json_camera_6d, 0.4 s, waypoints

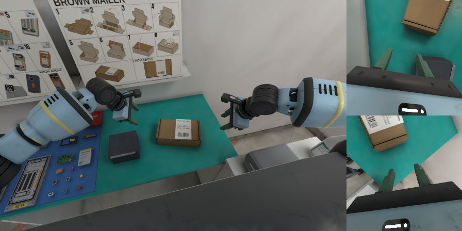R 219 26 607, -25 35 90, 20 -89 41, 50. L -165 1 629, 30 38 88, 5 91 -41, 60. Base. Head -13 49. Camera 615, 0 -66 -75
{"right": {"position": [0.219, 0.026, 0.607], "rotation": [-0.945, -0.287, -0.155, 0.204, -0.891, 0.406], "gripper": 0.050}, "left": {"position": [-0.165, 0.001, 0.629], "rotation": [0.953, -0.165, -0.253, 0.049, 0.911, -0.410], "gripper": 0.060}, "base": [0.000, 0.000, 0.000], "head": [-0.225, 0.850]}

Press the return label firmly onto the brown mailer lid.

{"right": {"position": [0.219, 0.029, 0.607], "rotation": [-0.945, -0.287, -0.155, 0.203, -0.891, 0.407], "gripper": 0.050}, "left": {"position": [-0.165, 0.002, 0.629], "rotation": [0.953, -0.165, -0.253, 0.049, 0.911, -0.410], "gripper": 0.060}, "base": [0.000, 0.000, 0.000], "head": [-0.226, 0.850]}
